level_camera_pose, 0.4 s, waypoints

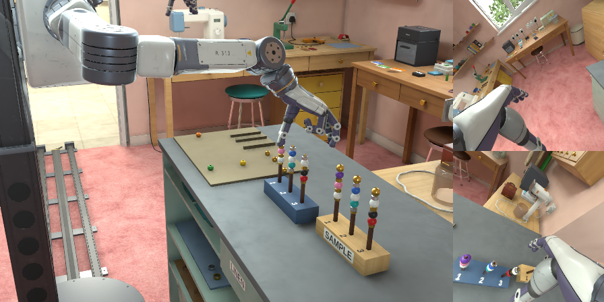R 180 394 1049, 1 100 0, 100 -1 6, 96, tips 16 -12 123, 23 105 124, 6 103 126, -10 40 66, -21 39 60. L -164 206 1893, 0 100 0, -79 0 -61, 96, tips 15 12 123, 21 -106 124, 4 -106 125, -13 -107 122, -28 -104 102. Base. Camera 591, 0 37 93, 100 0 0
R545599512501600500600499506096t500500500i500500500m500500500r500500500l500500500 L459552723500600500421500439096t500500500i500500500m500500500r500500500l500500500 B500500500

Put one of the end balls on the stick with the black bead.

R545599514501600500600499508080t500513501i500486501m500491500l501500500
